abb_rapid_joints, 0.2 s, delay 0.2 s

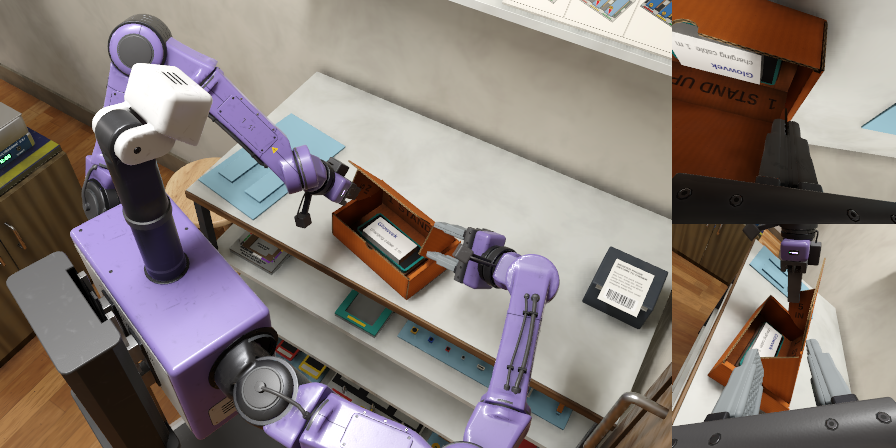R joints 109 73 77 104 -2 -75 73, 483 -181 207, 1 91 -42, 56 34 75, 45. L joints 156 11 41 126 -79 -50 124, 486 70 128, 66 2 -75, -10 99 -6, 2. Torso joints 665. Base. Camera -122 -623 1131, 40 49 -77, 77 -63 0
T_ROB_R: MoveAbsJ [109.3,72.7,76.6,103.8,-2.3,-75.2,73.0], vmax, fine, tool0;
T_ROB_R: g_MoveTo 45.2;
T_ROB_L: MoveAbsJ [156.3,11.3,41.1,126.4,-79.4,-49.5,124.3], vmax, fine, tool0;
T_ROB_L: g_MoveTo 2.2;
Set_torso [664.6];
Set_base [0.0,0.0,0.0];

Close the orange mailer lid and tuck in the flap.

T_ROB_R: MoveAbsJ [102.5,71.4,76.6,101.1,15.9,-74.1,68.5], vmax, fine, tool0;
T_ROB_L: MoveAbsJ [156.1,11.2,41.0,126.2,-79.4,-49.5,124.2], vmax, fine, tool0;
T_ROB_L: g_MoveTo 3.0;
